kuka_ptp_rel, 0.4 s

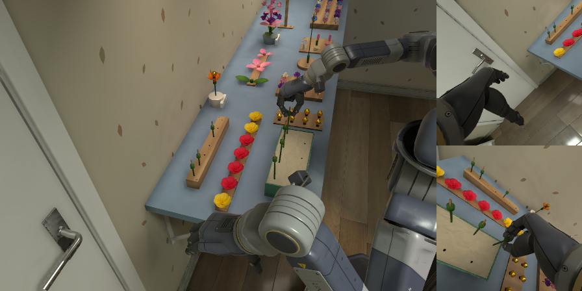R joints 64 67 -95 112 46 -63 37, 477 -192 157, 0 0 -100, 97 25 0, 8, tips 15 34 124, 24 57 126, 6 56 125, -10 40 65, -21 39 58. L joints 90 51 -37 119 67 -111 -4, 334 421 303, 0 0 -100, -100 0 0, 96, tips 15 12 123, 21 -106 124, 4 -106 125, -13 -107 122, -28 -104 102. Torso joints 591. Base. Camera 148 676 872, 43 -59 -69, -84 -54 -6

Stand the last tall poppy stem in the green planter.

R: PTP_REL {A1 -0.06, A2 -0.03, A3 -0.02, A4 -0.16, A5 -0.02, A6 0.09, A7 -0.05}
R: GRIP(14.6)
R: SET_thumb({thumb_x -0.4, thumb_y -6.0, thumb_z 0.2})
R: SET_index({index_x 0.0, index_y 5.8, index_z 0.3})
R: SET_middle({middle_x 0.0, middle_y 4.9, middle_z 0.4})
